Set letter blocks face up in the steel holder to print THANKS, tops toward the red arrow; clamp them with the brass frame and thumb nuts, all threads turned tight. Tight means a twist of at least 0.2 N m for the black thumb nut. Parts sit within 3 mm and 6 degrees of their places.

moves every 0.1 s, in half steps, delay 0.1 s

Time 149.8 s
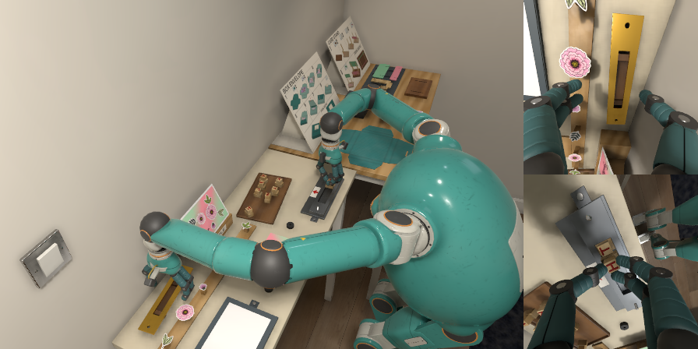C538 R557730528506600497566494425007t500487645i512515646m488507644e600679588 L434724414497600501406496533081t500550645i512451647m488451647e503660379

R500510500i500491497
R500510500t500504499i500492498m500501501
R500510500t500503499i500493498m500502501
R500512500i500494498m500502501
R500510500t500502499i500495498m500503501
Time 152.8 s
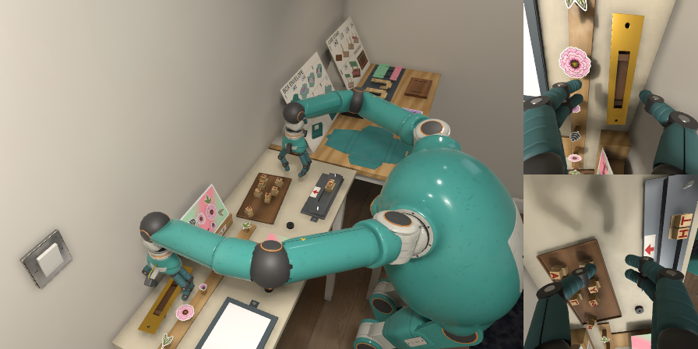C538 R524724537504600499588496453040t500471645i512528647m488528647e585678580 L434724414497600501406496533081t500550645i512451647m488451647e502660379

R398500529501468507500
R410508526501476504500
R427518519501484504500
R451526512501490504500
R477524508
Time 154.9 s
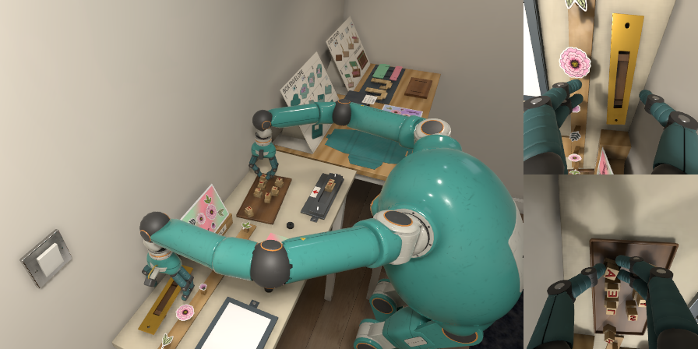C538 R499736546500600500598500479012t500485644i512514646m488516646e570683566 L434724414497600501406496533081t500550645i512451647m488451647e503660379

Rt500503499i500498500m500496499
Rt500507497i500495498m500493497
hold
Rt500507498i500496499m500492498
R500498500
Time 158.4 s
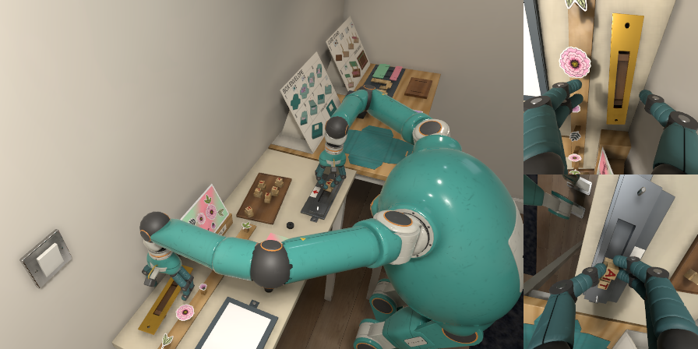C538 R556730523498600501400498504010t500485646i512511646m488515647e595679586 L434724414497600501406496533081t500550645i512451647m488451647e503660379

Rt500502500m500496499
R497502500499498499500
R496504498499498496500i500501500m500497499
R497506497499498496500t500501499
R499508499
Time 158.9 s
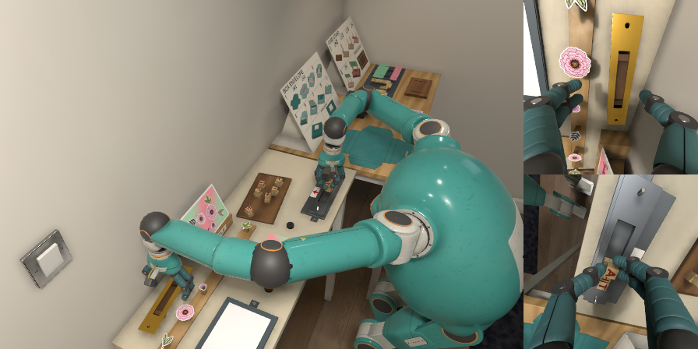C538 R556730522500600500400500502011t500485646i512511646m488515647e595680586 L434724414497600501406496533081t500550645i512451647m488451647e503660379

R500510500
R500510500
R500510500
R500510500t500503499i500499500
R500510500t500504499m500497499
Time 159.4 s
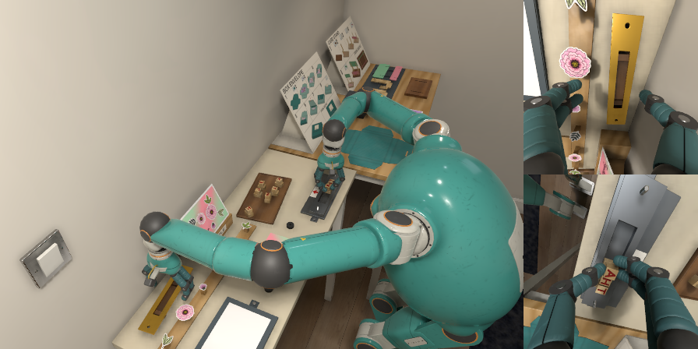C538 R556733522500600500400500502011t500485646i512512646m488515647e595681586 L434724414497600501406496533081t500550645i512451647m488451647e503660379

R501508501
R503506503t500503499
R501502504
Rt500501500i500501500
Rm500497499
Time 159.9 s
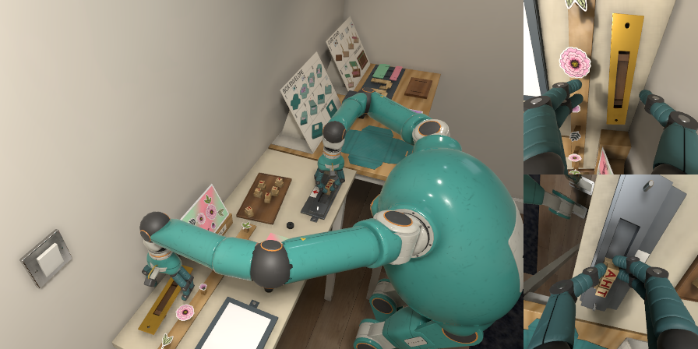C538 R556734523500600500400500502010t500486646i512511646m488515647e596682586 L434724414497600501406496533081t500550645i512451647m488451647e503660379

hold
hold
R500502500t500501500m500499500
Rt500501500m500499500
Rt500499500i500501500m500501500
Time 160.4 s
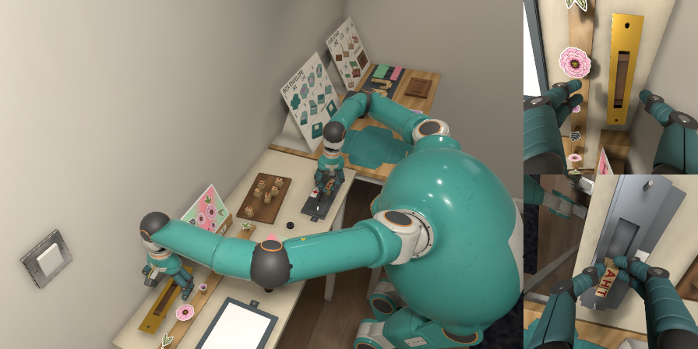C538 R556734523500600500400500502011t500485646i512512646m488516647e596682586 L434724414497600501406496533081t500550645i512451647m488451647e503660379

Rt500497500i500503500m500503500
Rt500496500i500504500m500504500
R500498500t500493500i500509500m500507500
R500488500t500488499i500514500m500512499
R497472500500498500500m500509499
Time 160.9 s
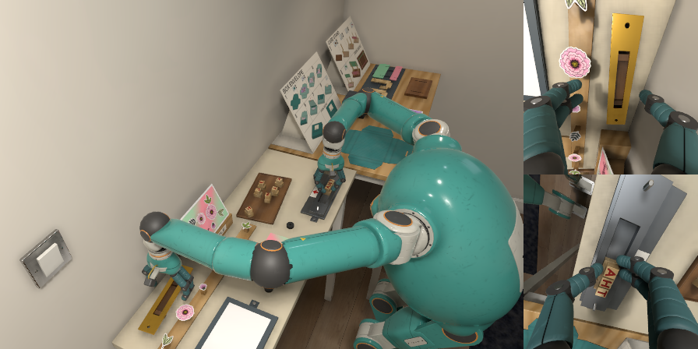C538 R556734523500600500400500502027t500477646i512520646m488523647e595681586 L434724414497600501406496533081t500550645i512451647m488451647e503660379

R480454494500488500500i500508500
R461446487500476500500
R436464478500458500500
R413486471500444500500i500501500
R403498470500432500500
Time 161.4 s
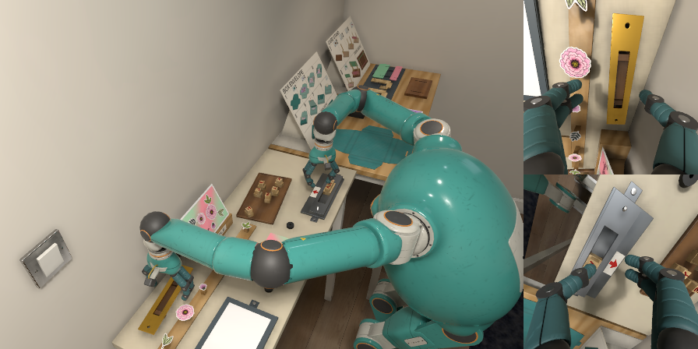C538 R543724518501600500404500473040t500470645i512528647m488528646e584678579 L434724414497600501406496533081t500550645i512451647m488451647e503660379

R402500468501424501500
R402500468501418501500
R403498470501416501500e441492440
R405500471501416501500e447488437
R403500470500416503500e449490430
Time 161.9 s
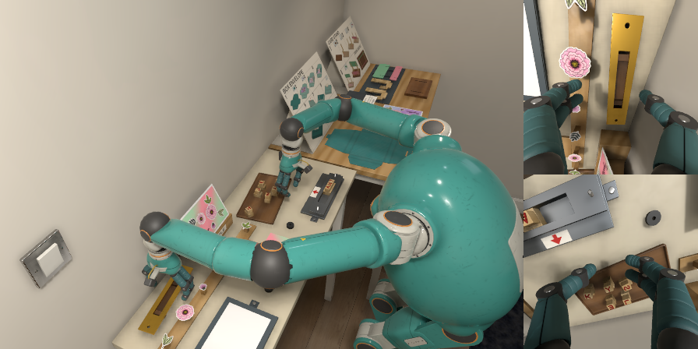C538 R516724510501600500448501414041t500470645i512528647m488529646e567677563 L434724414497600501406496533081t500550645i512451647m488451647e503660379

R402500468500418503500e449490425
R403500470500424503500e451490418
R408502471501434501500e459488412
R415500473500444503500
R431514479500462503500
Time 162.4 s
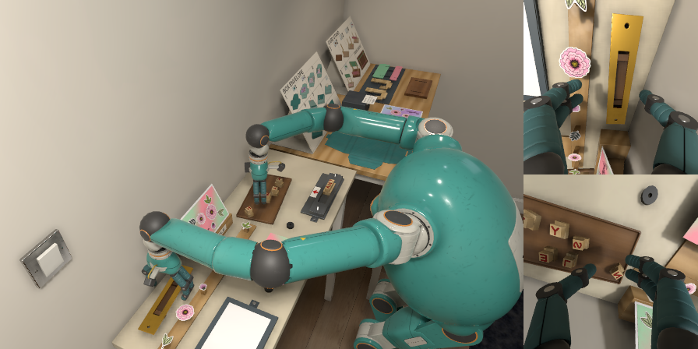C538 R493724502501600500507500400041t500470645i512528647m488529646e557675544 L434724414496600501406496533081t500550645i512451647m488451647e503660379

R451524485500476503500
R473526492501488501500
R490520498
R497512500
hold
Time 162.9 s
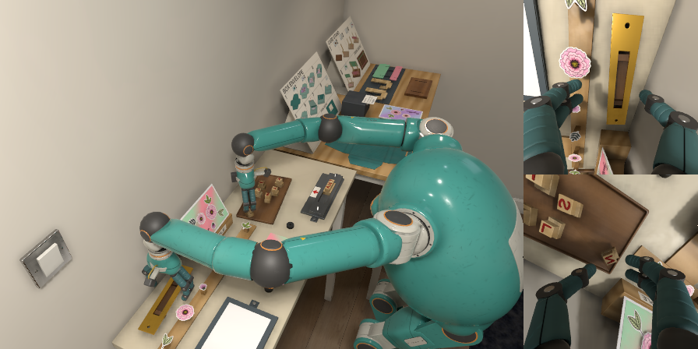C538 R484729500501600500523500403041t500470645i512528647m488529646e552675529 L434724414497600501406496533081t500550645i512451647m488451647e503660379

R500500500
hold
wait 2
R499508501499498501500t500508500i500492500m500492500
R499518501t500511500i500488500m500488500
R499524501t500511500i500488500m500488500
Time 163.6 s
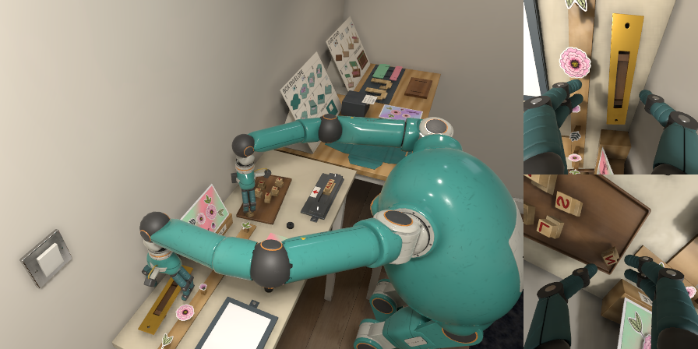C538 R484731500500600500524500403034t500474645i512525647m488525647e552676530 L434724414497600501406496533081t500550645i512451647m488451647e503660379

R499524501t500502500i500499500m500499500
R500518500t500504499i500497499m500497499
R500512500t500503500i500496500m500496500
Rt500504500
Rt500503500i500496500m500496500
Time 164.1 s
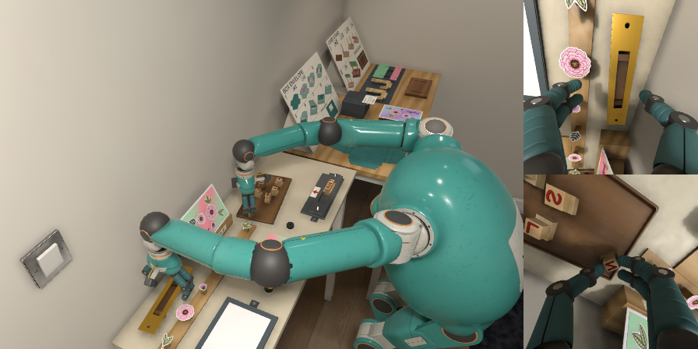C538 R484735500500600500524500403015t500483645i512515647m488515647e553679530 L434724414497600501406496533081t500550645i512451647m488451647e503660379

Ri500498499m500499499
Rt500505498i500496498m500497498
Rt500508497i500493498m500495498
Ri500494498
Rt500507497i500492497m500496499
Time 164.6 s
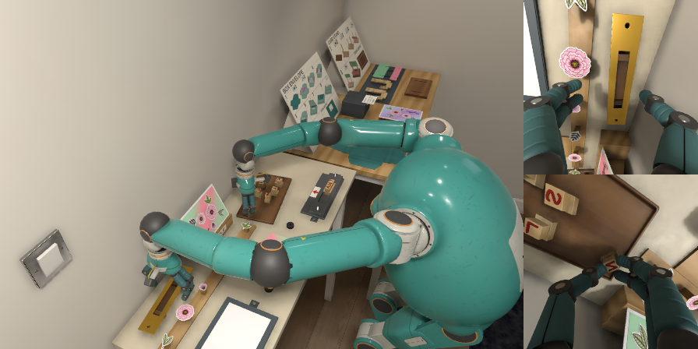C538 R484735500500600500524500403009t500487644i512515647m488510645e553679530 L434724414497600501406496533081t500550645i512451647m488451647e503660379

Ri500491497
R500498500t500506498
R500488500m500499500
R501472499
R510448502500496500500
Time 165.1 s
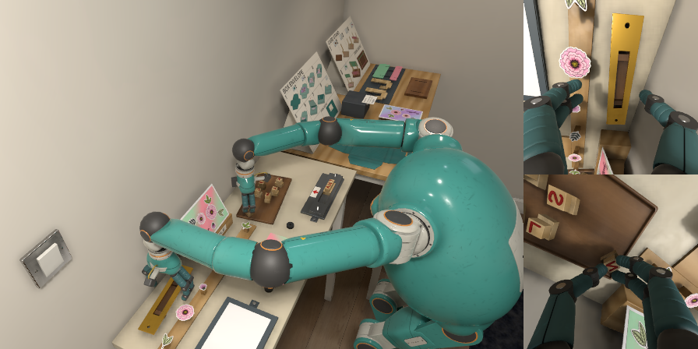C538 R484734500500600500524500403007t500487644i512515647m488508644e553679530 L434724414497600501406496533081t500550645i512451647m488451647e503660379

R525436507500494500500
R552454515499490499500
R577480521499486499500e529496590
R590496526500482497500
R597500528500480497500
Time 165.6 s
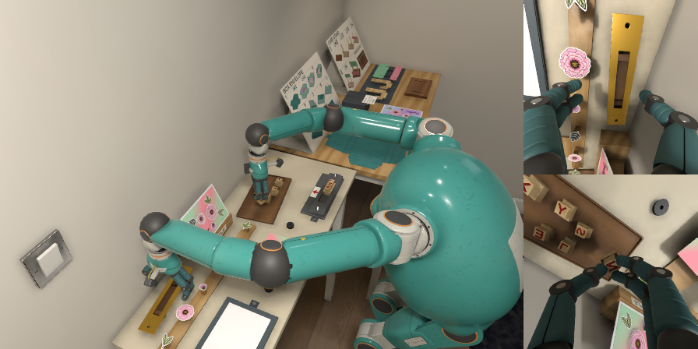C538 R499723504500600500534500406007t500487644i512515647m488508644e559675549 L434724414497600501406496533081t500550645i512451647m488451647e502660379

R600500525499478499500
R601502526499476499500
R598502526500476497500
R598504526500476497500
R598502526500478497500e555500556
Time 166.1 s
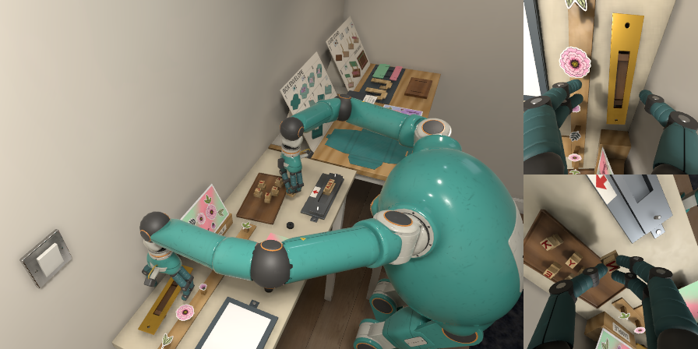C538 R526723511500600499554499416007t500487644i512515647m488508644e572678569 L434724414497600501406496533081t500550645i512451647m488451647e503660379

R598502526499478496500e558498553
R594502525499480496500
R590506523500484497500
R569516518500488497500
R543528511
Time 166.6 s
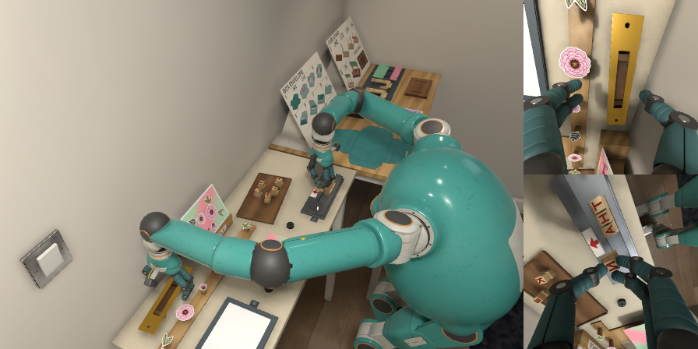C538 R550724518502600499567498426007t500487644i512515647m488508644e587678581 L435724414497600501406496533081t500550645i512451647m488451647e502660379

R521530505499498499500i500490496
R507524502
R501514501
hold
hold
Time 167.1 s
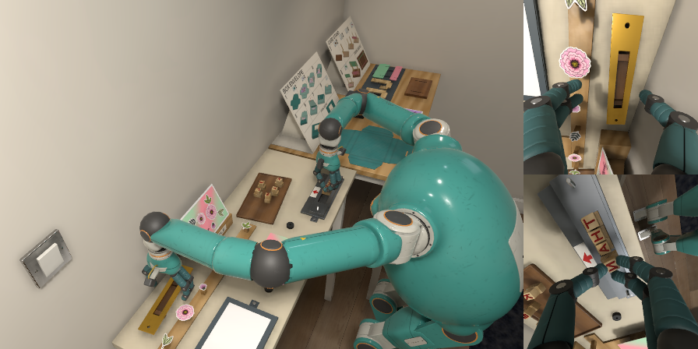C538 R553729519502600499568497426007t500487644i512515646m488508644e590681583 L434724414497600501406496533081t500550645i512451647m488451647e503660379

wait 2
R497500500500500497500
R494504503499504493500
R494506503496506490500
R497508503
R500510500
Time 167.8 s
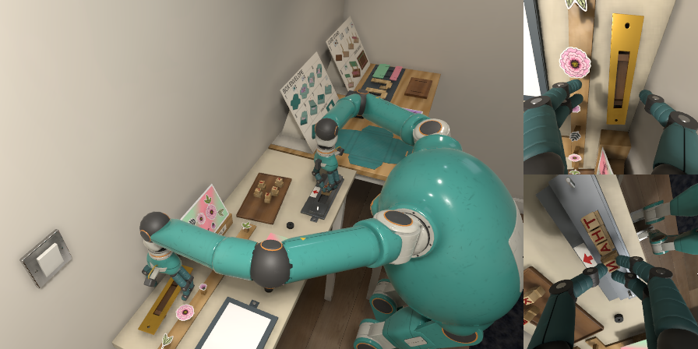C538 R552730519507600497565493425007t500487644i512515646m488508644e589682582 L434724414497600501406496533081t500550645i512451647m488451647e503660379

R500510500
R500510500
R500510500
R500510500
R501510501
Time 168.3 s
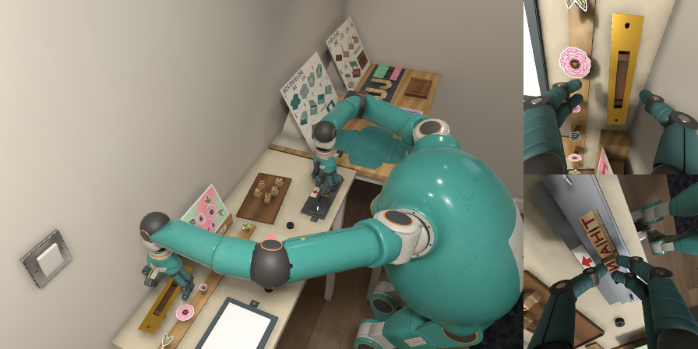C538 R552733519508600497565493425007t500487644i512515646m488508644e589683582 L434724414497600501406496533081t500550645i512451647m488451647e503660379

R501508501
hold
R501500501
hold
hold
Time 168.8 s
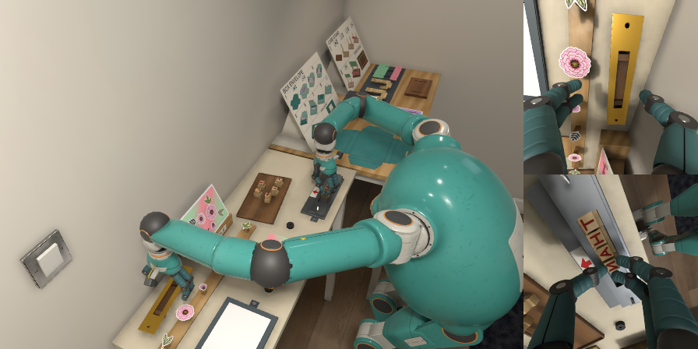C538 R553734519507600497565493425007t500487644i512515646m488508644e590684583 L434724414497600501406496533081t500550645i512451647m488451647e503660379

R500502500t500505499i500491497
Rt500502500i500496499
Rt500499500i500501500
Rt500498500i500502500m500502500
Rt500497499i500503499m500504500
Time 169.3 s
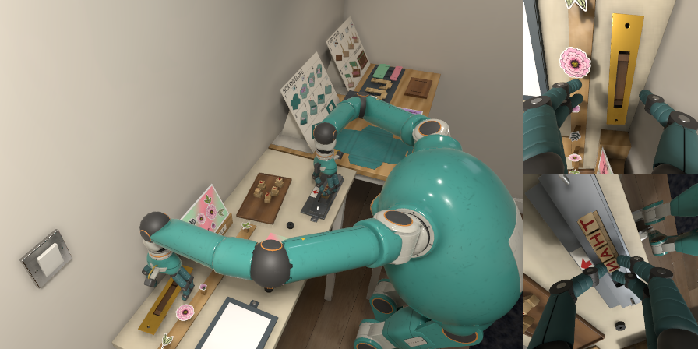C538 R553734519507600497565493425010t500485645i512517647m488508644e590684583 L434724414497600501406496533081t500550645i512451647m488451647e503660379

R500498500t500496499i500504499m500505500
R500486500t500489500i500510500m500514501
R496470501t500488501i500510500m500516502
R477456510501502501500t500490501m500514502
R457450521501504501500
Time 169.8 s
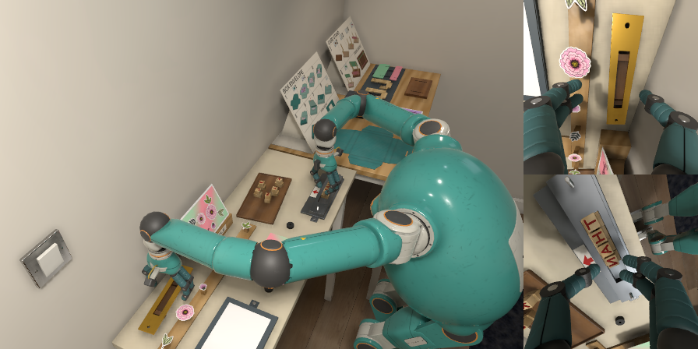C538 R551729520507600497565493424035t500473645i512527646m488524646e589681582 L434724414497600501406496533081t500550645i512451647m488451647e503660379

R431464531503504503500
R414486539501506504500
R406500543503508506500m500501500e478492485
R405500545503508506500
R407500541503506506500
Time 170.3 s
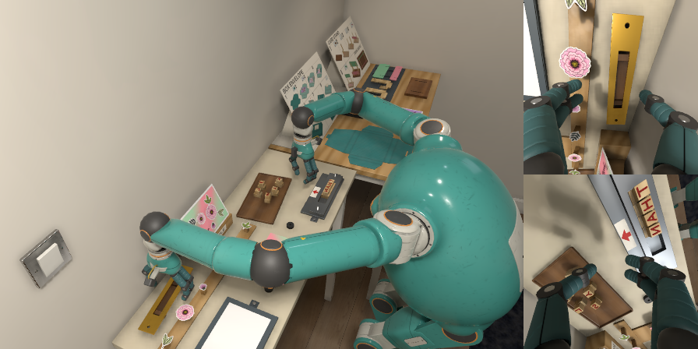C538 R530724530504600498561496421040t500471645i512528646m488528646e585678579 L434724414497600501406496533081t500550645i512451647m488451647e503660379

R414504539503506506500
R429512533503504506500
R448522524
R473526512
R490522504
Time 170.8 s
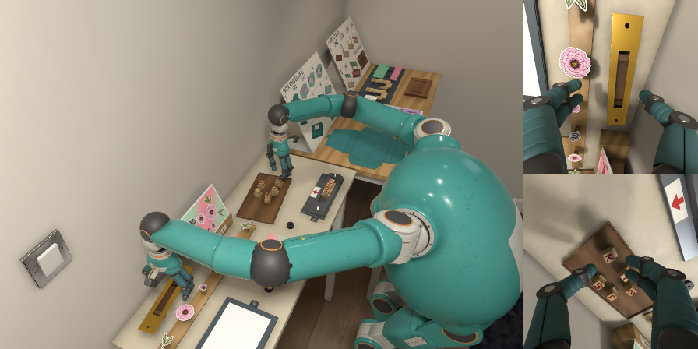C538 R512727538501600499558499419040t500471645i512528646m488528646e577679573 L434724414497600501406496533081t500550645i512451647m488451647e503660379

R499512501
R500504500501502501500
hold
hold
hold
R501508499t500508500i500492500m500492500
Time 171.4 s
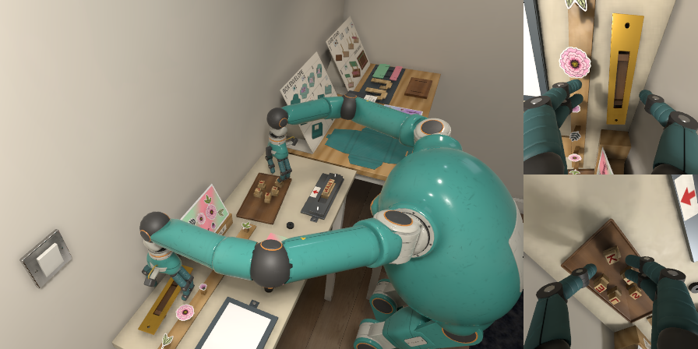C538 R511730538500600500558500418040t500471645i512528646m488528646e577680573 L434724414497600501406496533081t500550645i512451647m488451647e503660379

R503516497t500511500i500489500m500489500
R504524499t500511500i500489500m500489500
R501524499t500504500i500496500m500497500
R500518500t500503499i500498499m500497499
R500510500t500503500i500498500m500497500
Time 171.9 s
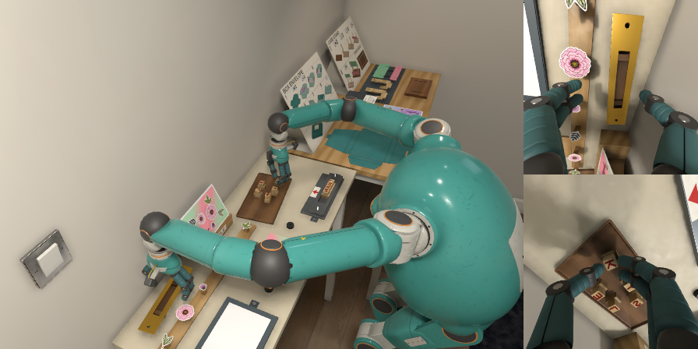C538 R512735538500600500558500418019t500482645i512518646m488518646e577683573 L434724414497600501406496533081t500550645i512451647m488451647e503660379

R500506500t500504500i500496500m500496500
Rt500503501i500497501m500496501
Rt500499500i500501500m500501500
Rt500503499i500498499m500499499
Rt500506497i500495498m500496498
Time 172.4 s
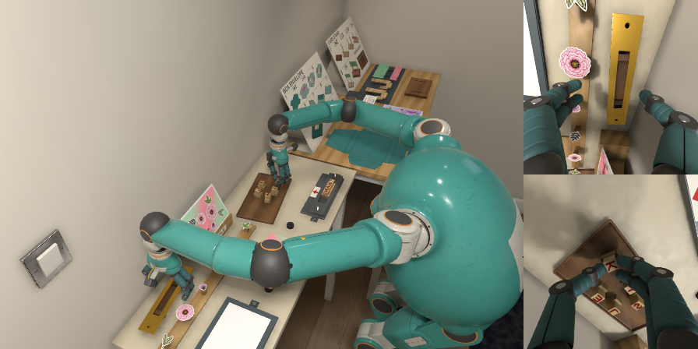C538 R512736538500600500558500418014t500484645i512516647m488515646e577684573 L434724414497600501406496533081t500550645i512451647m488451647e503660379

Rt500510497i500493498m500493498
Rt500508497i500493498
Ri500492498
R500498500i500490497m500498499 Lt500495501i500503500m500503500
R500488500t500506498 Lt500494501i500504500m500504500
